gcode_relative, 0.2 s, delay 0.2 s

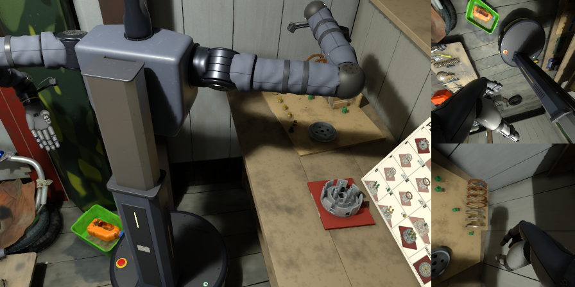R 447 -552 1103, -17 -47 -87, 97 -24 -6, 8, tips 15 30 125, 15 63 125, 6 44 74, -10 40 66, -22 39 59. L 11 377 912, -63 -77 -9, -1 -11 99, 96, tips 15 12 123, 21 -106 124, 4 -106 125, -13 -107 122, -28 -104 102. Base. Camera -802 -437 1798, 70 19 -69, 25 -97 -1

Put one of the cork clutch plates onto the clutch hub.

T1 G91 G1 X40.9 Y16.8 Z-17.5 A0.1 B-1.5 C8.0 S8.4
